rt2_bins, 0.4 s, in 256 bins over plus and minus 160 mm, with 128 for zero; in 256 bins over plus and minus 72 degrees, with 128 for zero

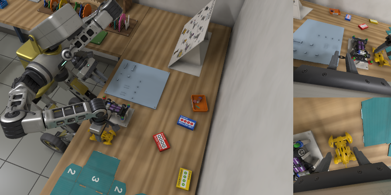R 445 -225 43, 0 0 -100, 8 -100 0, 68. L 326 -3 107, 81 6 -59, 8 -100 0, 23. Base. Camera 784 -617 1034, -20 54 -82, 91 41 5

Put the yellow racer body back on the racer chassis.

0 128 128 116 128 128 127 98 128 128 128 128 128 128 254 128 128 128
